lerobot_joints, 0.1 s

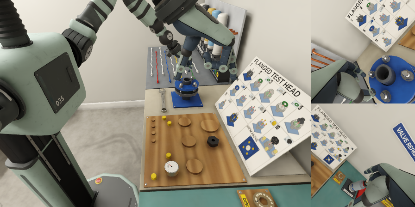R joints 150 21 64 95 71 -20 -18, 509 -104 427, -1 0 -100, 100 1 -1, 61, tips 13 -11 103, 13 89 104, 5 37 62, -9 34 56. L joints 150 40 -22 103 -2 0 -36, 489 473 159, 0 0 -100, -98 -17 0, 21, tips 12 -16 104, 13 -63 105, 5 -36 62, -8 -34 56. Torso joints 738. Base. Camera 464 -390 573, -14 79 -59, 99 13 -6
{"right_j1.pos": 149.5, "right_j2.pos": 21.2, "right_j3.pos": 64.4, "right_j4.pos": 94.8, "right_j5.pos": 71.2, "right_j6.pos": -19.7, "right_j7.pos": -18.2, "right_grip.pos": 75, "right_thumb_x.pos": 12.7, "right_thumb_y.pos": -10.6, "right_thumb_z.pos": 103.2, "right_index_x.pos": 12.7, "right_index_y.pos": 88.9, "right_index_z.pos": 103.7, "right_middle_x.pos": 5.1, "right_middle_y.pos": 36.6, "right_middle_z.pos": 62.3, "right_ring_x.pos": -8.6, "right_ring_y.pos": 33.9, "right_ring_z.pos": 55.6, "left_j1.pos": 149.7, "left_j2.pos": 40.2, "left_j3.pos": -22.0, "left_j4.pos": 103.3, "left_j5.pos": -2.1, "left_j6.pos": 0.0, "left_j7.pos": -36.2, "left_grip.pos": 26, "left_thumb_x.pos": 12.4, "left_thumb_y.pos": -16.1, "left_thumb_z.pos": 104.1, "left_index_x.pos": 12.7, "left_index_y.pos": -62.6, "left_index_z.pos": 105.1, "left_middle_x.pos": 5.1, "left_middle_y.pos": -36.1, "left_middle_z.pos": 61.7, "left_ring_x.pos": -8.3, "left_ring_y.pos": -33.9, "left_ring_z.pos": 55.8, "t1.pos": 738.4, "forward.pos": 0.0, "left.pos": 0.0, "turn_left.pos": 0.0}

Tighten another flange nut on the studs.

{"right_j1.pos": 149.5, "right_j2.pos": 21.1, "right_j3.pos": 64.4, "right_j4.pos": 94.8, "right_j5.pos": 71.2, "right_j6.pos": -19.7, "right_j7.pos": -18.2, "right_grip.pos": 75, "right_thumb_x.pos": 12.7, "right_thumb_y.pos": -10.6, "right_thumb_z.pos": 103.3, "right_index_x.pos": 12.8, "right_index_y.pos": 88.0, "right_index_z.pos": 104.2, "right_middle_x.pos": 5.0, "right_middle_y.pos": 36.7, "right_middle_z.pos": 62.3, "right_ring_x.pos": -8.3, "right_ring_y.pos": 33.6, "right_ring_z.pos": 55.9, "left_j1.pos": 147.1, "left_j2.pos": 42.2, "left_j3.pos": -21.8, "left_j4.pos": 97.3, "left_j5.pos": -8.0, "left_j6.pos": -7.3, "left_j7.pos": -44.7, "left_grip.pos": 26, "left_thumb_x.pos": 12.2, "left_thumb_y.pos": -16.0, "left_thumb_z.pos": 104.1, "left_index_x.pos": 12.1, "left_index_y.pos": -62.1, "left_index_z.pos": 105.1, "left_middle_x.pos": 5.0, "left_middle_y.pos": -36.2, "left_middle_z.pos": 61.7, "left_ring_x.pos": -8.3, "left_ring_y.pos": -33.9, "left_ring_z.pos": 55.9, "t1.pos": 738.4, "forward.pos": 0.1, "left.pos": -0.1, "turn_left.pos": 0.0}
